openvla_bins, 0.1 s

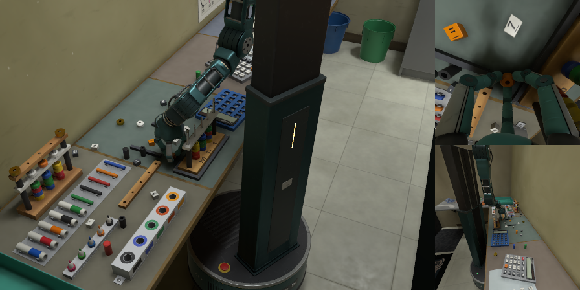R -153 32 1516, -1 74 67, 86 34 -37, 22, tips 0 -19 151, 17 10 152, -17 10 151. Base. Camera 1008, 0 -77 -63

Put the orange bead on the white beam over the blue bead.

130 115 118 128 128 128 12 128 128 128 128 128 128 128 128 128 128 128 128
